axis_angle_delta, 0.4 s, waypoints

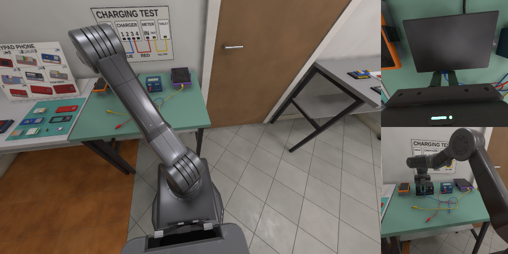R 622 342 893, 1 0 -100, 2 -100 0, 15. Base. Camera -94 -7 1395, 59 -8 -80, -12 -99 0

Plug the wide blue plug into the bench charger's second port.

position: 0.1 0.0 0.0; rotation: 0.01 1.00 0.00 0.6; gripper: 3.0
base: 0.0 0.0 0.0
